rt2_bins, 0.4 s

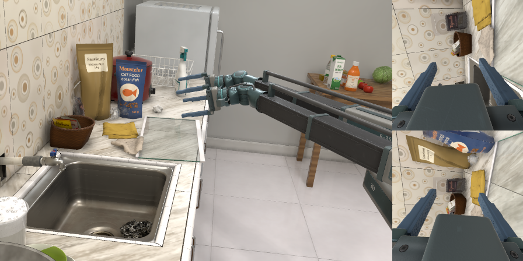R 772 -761 990, 96 -8 -28, -28 -3 -96, 80. L 758 -562 991, 96 -7 -28, -28 -3 -96, 80. Camera 650 937 1453, 3 -94 -35, -99 -6 9

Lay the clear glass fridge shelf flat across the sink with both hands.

0 128 128 95 128 128 128 0 128 127 95 128 128 128 0
